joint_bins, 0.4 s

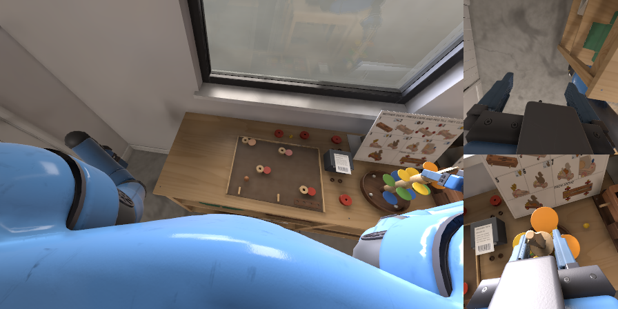R joints 68 41 67 36 -85 -56, 443 -773 1054, 67 -9 -74, -13 -99 0, 42. L joints 60 27 77 0 -104 -60, 341 658 918, 0 0 -100, 0 -100 0, 94. Torso joints 742. Base. Camera 95 9 1650, 47 7 -88, 15 -99 0

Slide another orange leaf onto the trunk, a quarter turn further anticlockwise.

128 128 127 128 129 127 88 128 128 128 128 128 128 255 128 128 128 128
